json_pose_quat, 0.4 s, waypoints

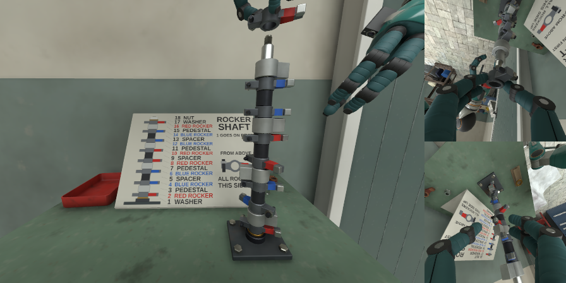R 424 -205 279, 12 56 -82, -89 42 16, 43, tips 0 -30 145, 12 29 146, -12 30 146. L 447 -92 425, -1 -59 -81, 98 17 -13, 26, tips 0 20 146, 12 -19 145, -12 -28 146. Base. Head 0 11. Camera 188 0 262, 98 0 -19, 0 -100 0
{"right": {"position": [0.424, -0.205, 0.279], "rotation": [0.206, -0.489, 0.818, 0.222], "gripper": 0.043, "thumb": [0.000, -0.030, 0.145], "index": [0.012, 0.029, 0.146], "middle": [-0.012, 0.030, 0.146]}, "left": {"position": [0.447, -0.092, 0.425], "rotation": [0.190, 0.597, 0.741, -0.244], "gripper": 0.026, "thumb": [0.000, 0.020, 0.146], "index": [0.012, -0.019, 0.145], "middle": [-0.012, -0.028, 0.146]}, "base": [0.000, 0.000, 0.000], "head": [0.000, 0.190]}

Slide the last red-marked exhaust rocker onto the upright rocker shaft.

{"right": {"thumb": [0.000, -0.031, 0.145], "index": [0.012, 0.029, 0.147]}, "left": {"position": [0.448, -0.091, 0.403], "rotation": [0.191, 0.595, 0.740, -0.250], "gripper": 0.012, "thumb": [0.000, 0.007, 0.141], "index": [0.012, -0.003, 0.139], "middle": [-0.012, -0.027, 0.146]}}
